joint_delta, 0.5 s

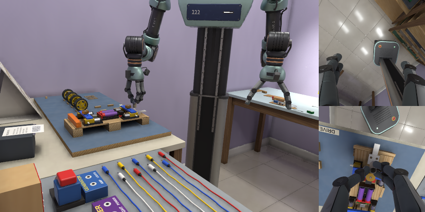R joints -20 18 124 17 -102 -55, 304 -288 113, 0 0 -100, 42 91 0, 5, tips 0 -12 145, 12 10 147, -12 11 147. L joints -28 8 137 8 -109 96, 257 253 147, 0 0 -100, 0 -100 0, 126, tips 0 75 145, 12 -74 147, -12 -74 147. Torso joints 934. Base. Camera 1281 94 379, -93 -26 -27, -27 96 4

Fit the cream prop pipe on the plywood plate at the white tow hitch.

R493496481497535497495t500506497i500495498m500495498 L500501500500500500500
